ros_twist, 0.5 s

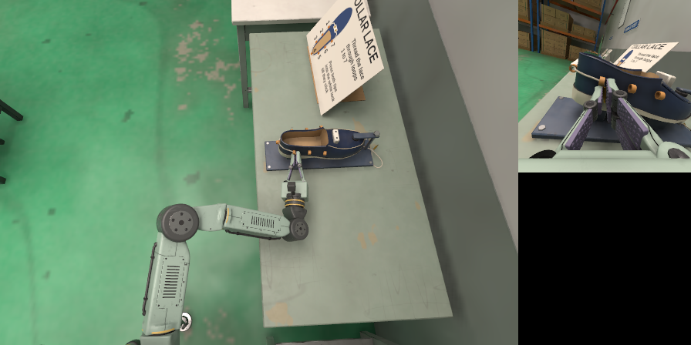R 919 145 100, 78 62 1, 60 -76 26, 5. Base. Camera 532 -35 1024, 27 24 -93, 67 -74 0

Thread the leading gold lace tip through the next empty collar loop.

twist: {linear: {x: 0.000, y: 0.003, z: -0.054}, angular: {x: 0.38, y: 0.31, z: 0.00}}
gripper: {position: 0.015}
cmd_vel: {linear: {x: 0.000, y: 0.000}, angular: {z: 0.000}}
